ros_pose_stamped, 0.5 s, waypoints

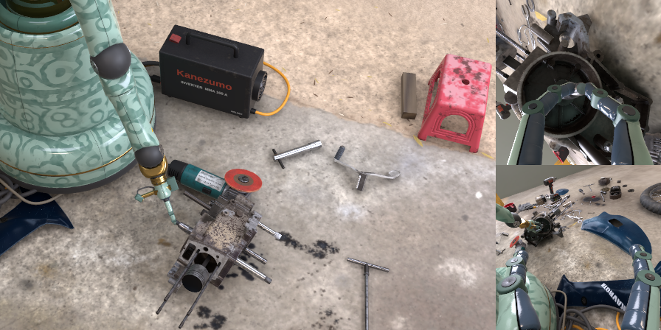R 374 -117 391, 29 93 -24, 93 -34 -16, 83, tips 0 -50 96, 0 49 97. L 273 426 153, 44 51 -74, -66 -39 -65, 5, tips 0 9 96, 0 -7 96. Camera 1202 845 1741, -58 -15 -80, -32 95 5
right_pose: {position: {x: 0.3736, y: -0.1167, z: 0.3911}, orientation: {x: -0.673, y: -0.411, z: -0.464, w: 0.404}}
right_gripper: {position: 0.0832}
right_thumb: {thumb_x: 0.0000, thumb_y: -0.0495, thumb_z: 0.0964}
right_index: {index_x: 0.0000, index_y: 0.0490, index_z: 0.0969}
left_pose: {position: {x: 0.2734, y: 0.4261, z: 0.1531}, orientation: {x: -0.828, y: 0.431, z: -0.082, w: 0.349}}
left_gripper: {position: 0.0049}
left_thumb: {thumb_x: 0.0000, thumb_y: 0.0090, thumb_z: 0.0964}
left_index: {index_x: 0.0000, index_y: -0.0068, index_z: 0.0965}

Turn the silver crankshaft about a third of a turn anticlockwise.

right_pose: {position: {x: 0.3735, y: -0.1169, z: 0.3910}, orientation: {x: -0.673, y: -0.411, z: -0.464, w: 0.404}}
left_pose: {position: {x: 0.2725, y: 0.4262, z: 0.1530}, orientation: {x: -0.835, y: 0.418, z: -0.083, w: 0.349}}
left_gripper: {position: 0.0202}
left_thumb: {thumb_x: 0.0000, thumb_y: 0.0173, thumb_z: 0.0969}
left_index: {index_x: 0.0000, index_y: -0.0159, index_z: 0.0969}
